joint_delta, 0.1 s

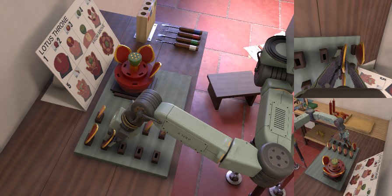R joints -93 89 81 108 95 71 74, 709 302 81, 47 0 -88, 88 1 47, 7. Torso joints 607. Base. Camera 486 835 971, 13 -63 -76, -97 -26 5

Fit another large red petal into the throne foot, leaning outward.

R501525468495468520501493 B500500500
